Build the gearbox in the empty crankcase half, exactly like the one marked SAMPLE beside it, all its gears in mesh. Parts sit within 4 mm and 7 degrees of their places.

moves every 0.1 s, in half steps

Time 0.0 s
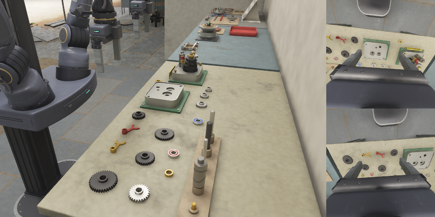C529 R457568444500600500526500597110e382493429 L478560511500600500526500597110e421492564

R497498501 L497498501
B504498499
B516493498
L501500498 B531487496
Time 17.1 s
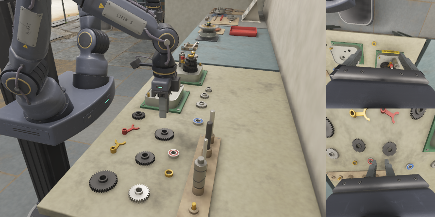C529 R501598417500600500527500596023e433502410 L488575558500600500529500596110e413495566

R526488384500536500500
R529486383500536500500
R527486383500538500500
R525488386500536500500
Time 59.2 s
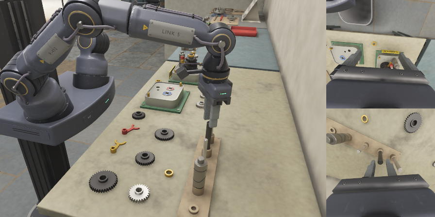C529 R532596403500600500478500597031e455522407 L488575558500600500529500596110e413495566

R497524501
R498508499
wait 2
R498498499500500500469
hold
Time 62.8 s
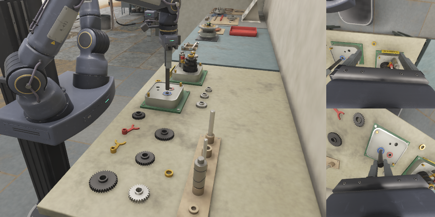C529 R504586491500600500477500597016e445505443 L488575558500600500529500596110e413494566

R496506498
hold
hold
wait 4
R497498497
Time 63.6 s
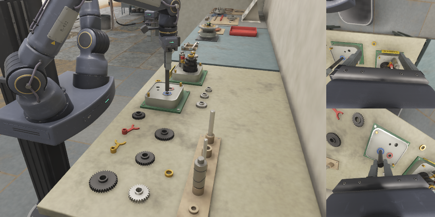C529 R504587491500600500477500597016e445506443 L488575558500600500529500596110e413494566

hold
hold
R498496499
hold
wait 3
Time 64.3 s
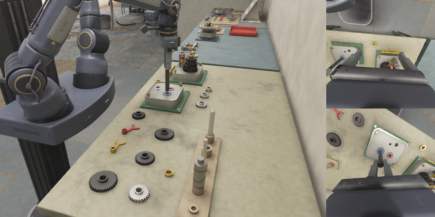C529 R504587491500600500477500597016e445506443 L488575558500600500529500596110e413494566

R498506499
R497516501
R497522501
R496522498
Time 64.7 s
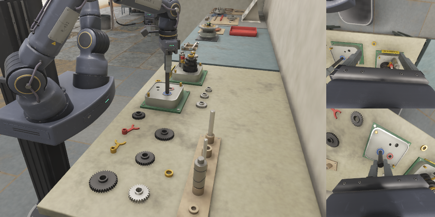C529 R504591491500600500477500597016e446506443 L488575558500600500529500596110e413494566

R497526497
R498528499
R498528499
R496522498
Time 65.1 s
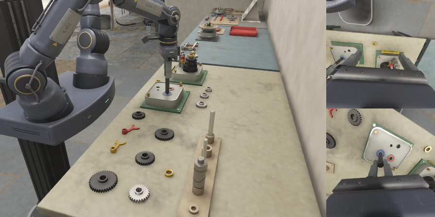C529 R504597491500600500477500597016e448508444 L488575558500600500529500596110e413494566

R496512498
hold
hold
R498498499
hold
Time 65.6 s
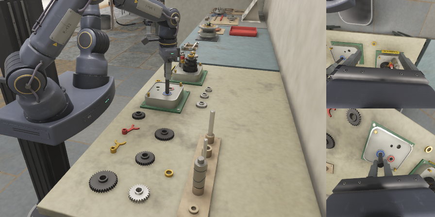C529 R504598491500600500477500597016e448508444 L488575558500600500529500596110e413494566

hold
hold
R496498498501500498512
hold
R498498499500500500500
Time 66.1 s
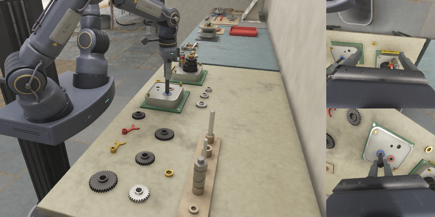C529 R504598491501600500477500597016e448508444 L488575558500600500529500596110e413494566

hold
hold
hold
hold
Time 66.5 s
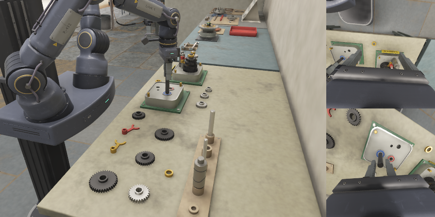C529 R504598491500600500477500597028e448508444 L488575558500600500529500596110e413494566

hold
hold
R496484498
R498468495
R506446481
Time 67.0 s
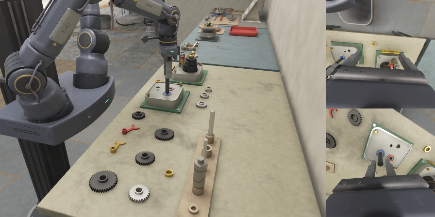C529 R504595491500600500477500597028e447507444 L488575558500600500529500596110e413494566

R516436459
R530452430
R541476404
R547494392
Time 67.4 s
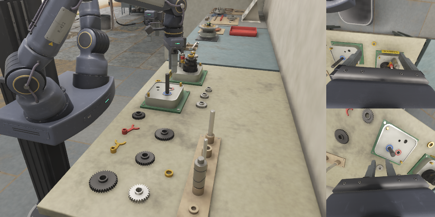C529 R510586478500600500477500597028e446506437 L488575558500600500529500596110e413494566

R546498394
R547498392
R547498392
R547498392
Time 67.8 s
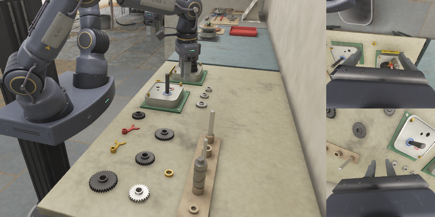C529 R519585459500600500477500597028e449508428 L488575558500600500529500596110e413494566

R548498390
R547498392
R546500394
R544504399
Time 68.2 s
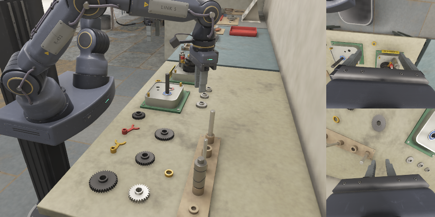C529 R529585437500600500477500597028e454515420 L488575558500600500529500596110e413495566

R540510406500502500500
R529518432
R516524461
R506520483
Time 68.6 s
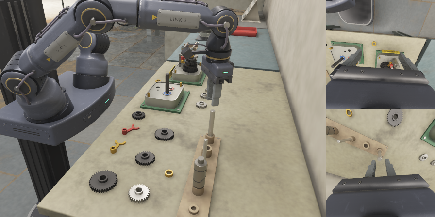C529 R537589420500600501478499597028e459522416 L488575558500600500529500596110e413495566

R499512497
R497508501
R498504499
hold
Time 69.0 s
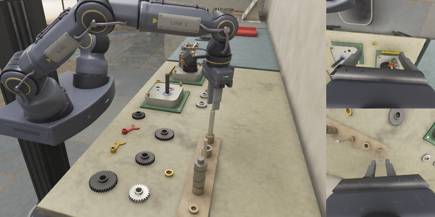C529 R537591419500600500478500597028e459523416 L488575558500600500529500596110e413495566

hold
hold
R497516501
R499532502
R500542500
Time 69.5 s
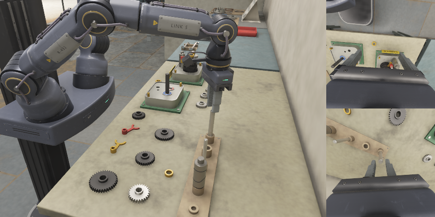C529 R537594420500600500478500597028e460523415 L488575558500600500529500596110e413495566

R500538500
R498524499
hold
hold
